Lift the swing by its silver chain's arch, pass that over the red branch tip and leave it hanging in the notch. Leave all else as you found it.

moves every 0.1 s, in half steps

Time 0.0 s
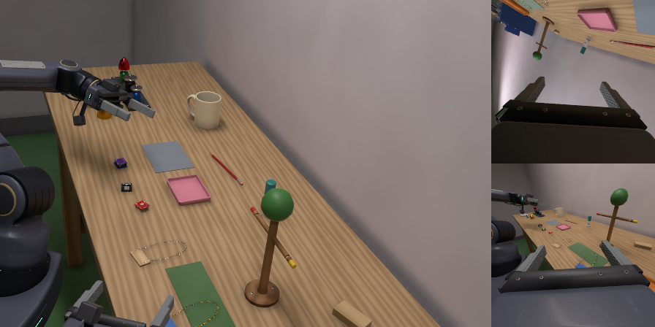C532 R473663411524511597597493477110e397610360 L452657553589516457536533587110e338634532

L498498499500500500496
L502500492504500501500
R498498499 L509504482512502503484
L518508461523506508500
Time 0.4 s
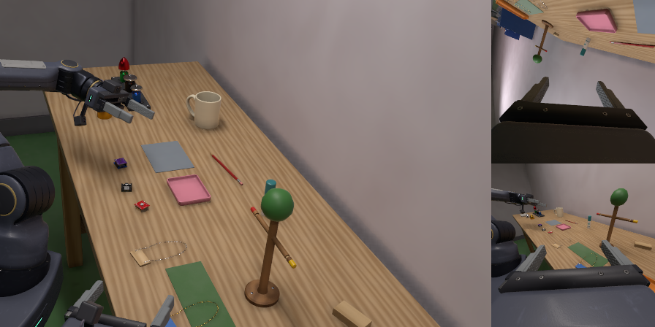C532 R473663411524511597597493477110e397610360 L453658550588520457536529589094e338633531

L528514439536510513485
L540522419547514516500
L545528408555518518485
L548536403558522521500e544444472
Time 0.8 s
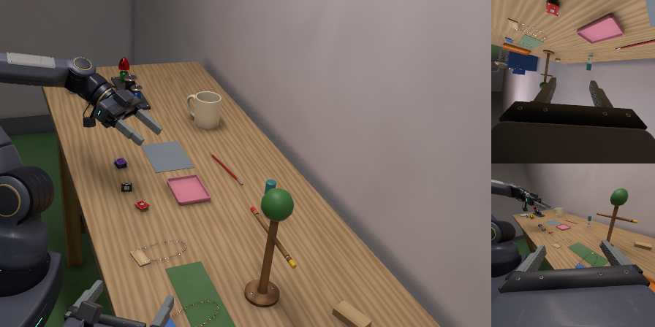C532 R473663411524511597597493477110e397610360 L461663534580545460544502590065e344623525

L546542402557524521485
L546548402554528522500
L543552408550530523486
L540556411546532522500
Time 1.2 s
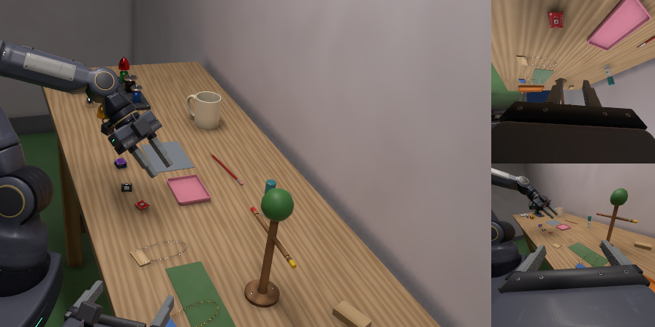C532 R473663411524511596597493477110e396610360 L471674514562571468563479575037e358611521

L537560413542534521490
L535558420538532522500
L533554430532530521497
L524542446525524515500
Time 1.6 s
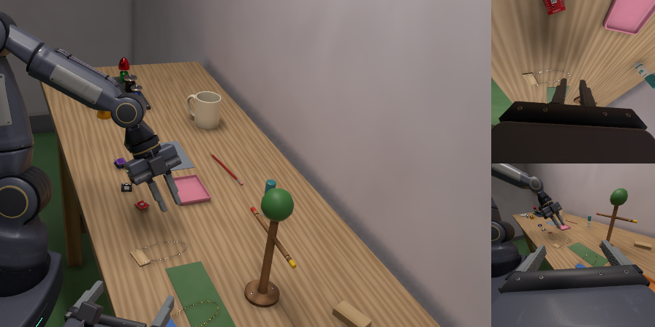C532 R473663411524511596597493477110e396610360 L479686497544587477582473551024e380602520

L514528462516516508500
L505512481507508504500
hold
hold
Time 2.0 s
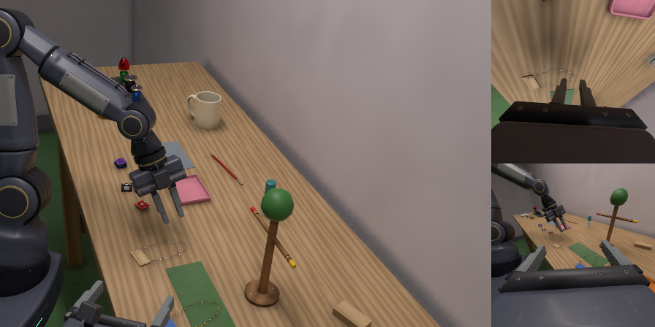C532 R473663411524511597597493477110e396610360 L480689494540589479585473545024e388601520

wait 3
L498498501
hold
hold
L498500499501500502500
L503504497504500507500
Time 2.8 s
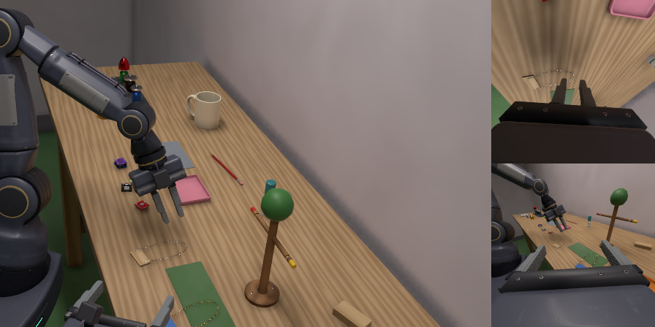C532 R473663411524511597597493477110e396610360 L480688494540589479585473545024e388601520

L508512492509500515500
L514520487512500524500
L517524484517500531500
L519526484518500534500
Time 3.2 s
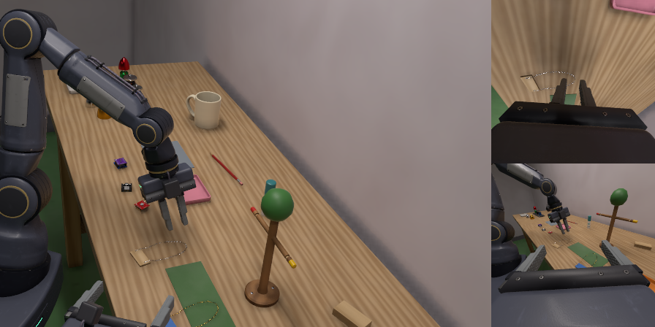C532 R473663411524511597597493477110e397610360 L483692491525596487588483544024e402601521

L519526484518500534500
L514530485517500531500
L512532487514500526500
L506528491509500515500
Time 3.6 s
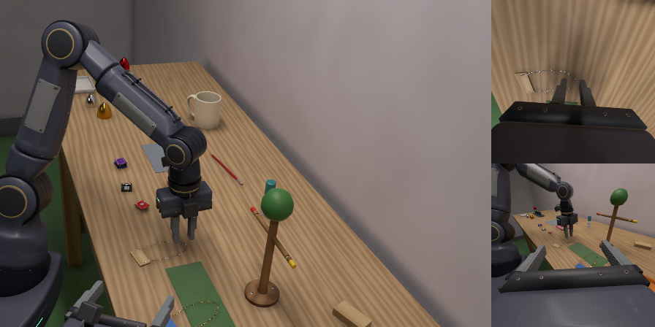C532 R473663411524511596597493477110e396610360 L486699488502600499590499543024e423605520

L501522498
L498512501500500500500
hold
hold
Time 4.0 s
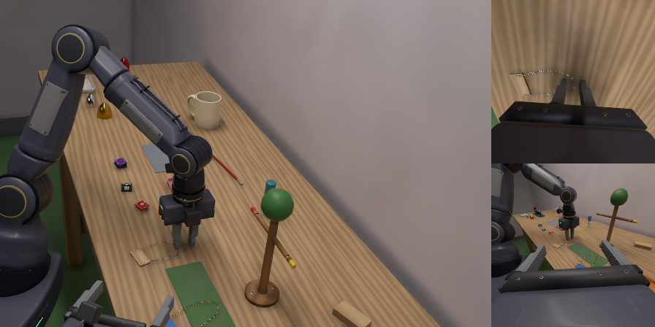C532 R473663411524511597597493477110e396609360 L487702488500600500590500543024e426606519

L500498500500500500476
hold
L498500499
hold
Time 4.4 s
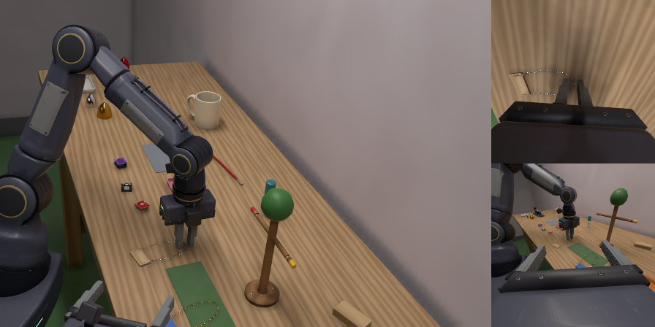C532 R473663411524511597597493477110e396610360 L487702488500600500590500543009e426606519

hold
hold
hold
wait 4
L496488499499502498500
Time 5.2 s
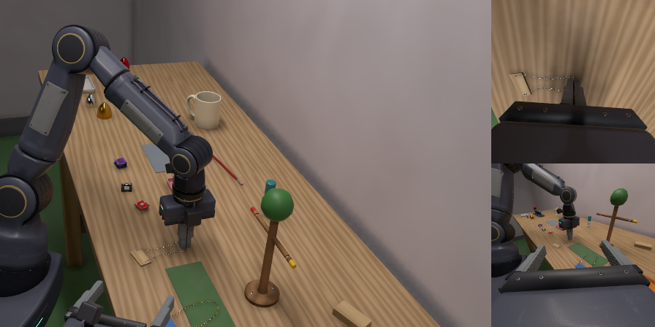C532 R473663411524511597597493477110e396610360 L487702488500600500590500543001e426606519

L492476498499506496500
L487456495500512492500
L482440491501518488500
L471430486500524484500
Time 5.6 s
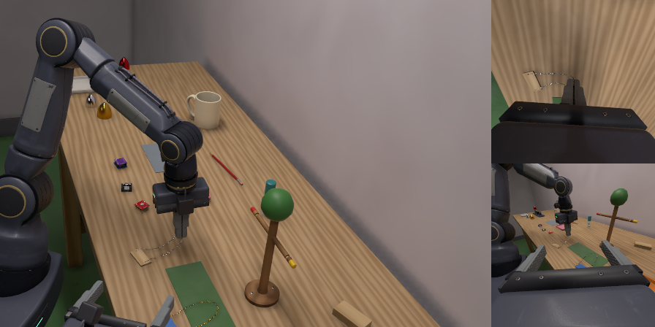C532 R473663411524511597597493477110e396610360 L484692486507600500594493533001e418603520

L462432480501528480500
L455440474501530480500
L452444471500532477500
L455442474500534477500
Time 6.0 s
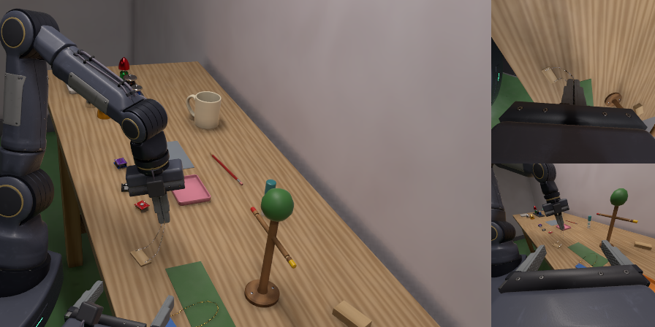C532 R473663411524511597597493477110e396610360 L475679481523597497597478512001e399601522

L464438478500534475500
L475436485500534475500
L484436492500534477500
L493448496500526484500
